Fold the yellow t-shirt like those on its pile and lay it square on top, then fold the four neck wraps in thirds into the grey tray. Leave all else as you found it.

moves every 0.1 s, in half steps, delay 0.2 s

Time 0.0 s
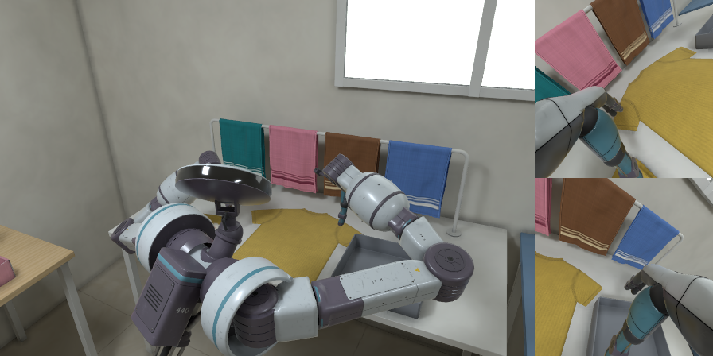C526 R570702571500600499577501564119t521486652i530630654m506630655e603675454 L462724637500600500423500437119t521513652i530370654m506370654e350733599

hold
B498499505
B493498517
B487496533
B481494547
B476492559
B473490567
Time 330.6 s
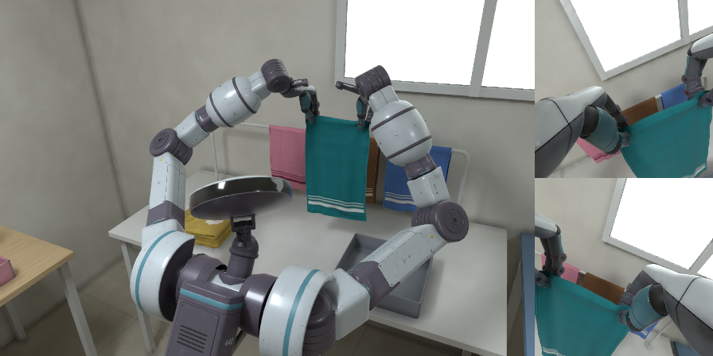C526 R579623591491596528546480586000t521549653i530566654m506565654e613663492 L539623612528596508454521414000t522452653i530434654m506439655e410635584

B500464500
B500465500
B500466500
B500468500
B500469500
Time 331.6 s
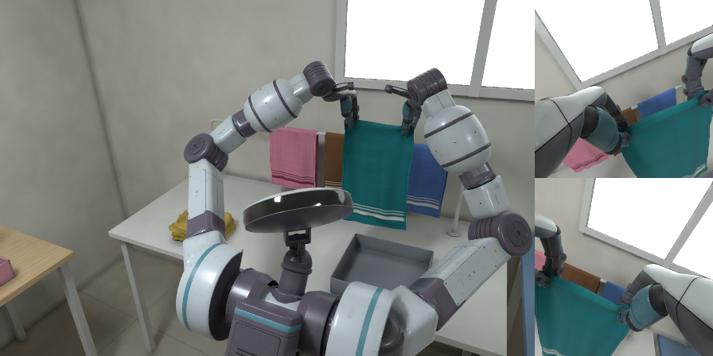C526 R611623574491596528546480586000t521549653i530566654m506565654e645663475 L572623595528596508453521414000t522452653i530434654m506439655e442635567

B500478500
B500480500
B500482500
B500483500
B500485500
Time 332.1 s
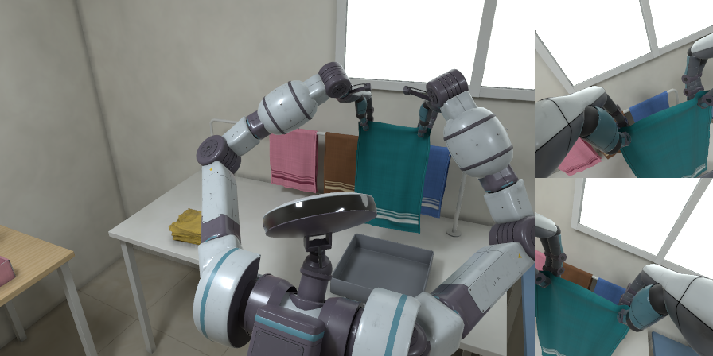C526 R621623568491596528547480586000t521549653i530566654m506565654e656663469 L582623590528596508453521414000t522452653i530434654m506439655e454635561

B500487500
B500489500
B500491500
B500494500
B500496500
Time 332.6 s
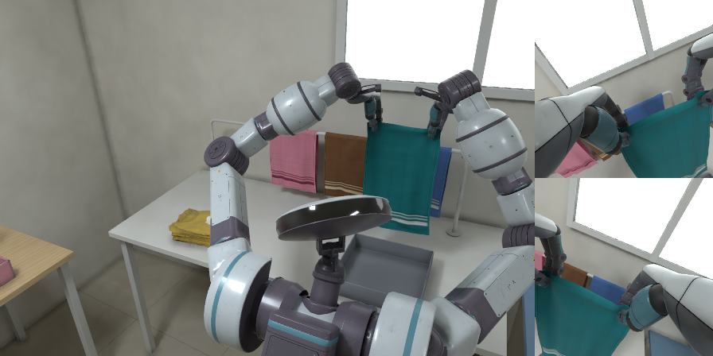C526 R628623565491596528547480586000t521549653i530566654m506565654e663663465 L589623586528596508453521414000t522452653i530434654m506439655e460635558

hold
hold
hold
hold
hold
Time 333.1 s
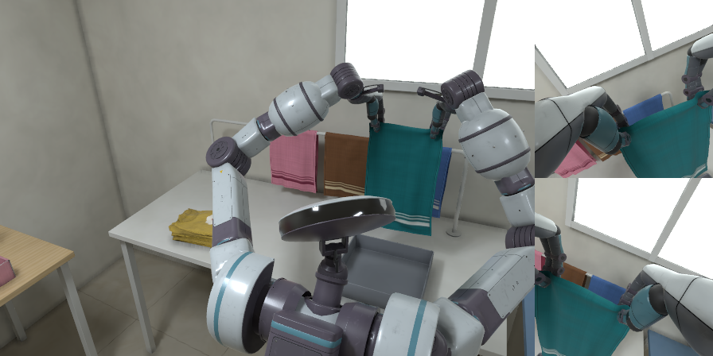C526 R630623564491596528547480586000t521549653i530566654m506565654e665663464 L590623585528596508453521414000t522452653i530434654m506439655e462635557

hold
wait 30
R498502498e504496492 L498502498
R496506496e507492488 L496506496
R494508494e509490485 L494508494
R492510494500500500500e509492485 L492510492500500502500
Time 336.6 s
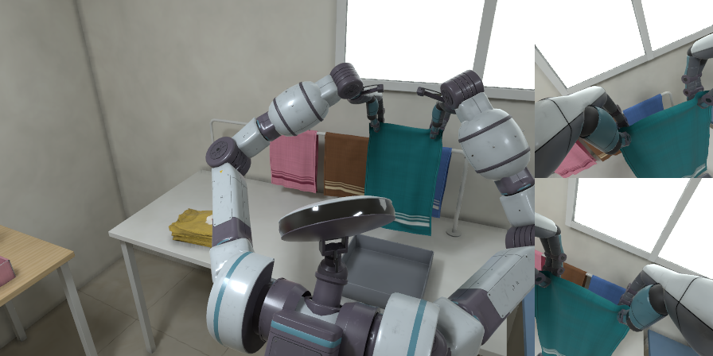C526 R629623564491596528547480586000t521549653i530566654m506565654e665663464 L590623585528596508453521414000t522452653i530434654m506439655e462635557

R492512492498500500500e507498488 L492512492
R491516489e504504494 L491516489500500502500
R489518487498500500500 L491518487
R489520487498500498500 L489520487498498502500
R487522487 L487522485498498504500
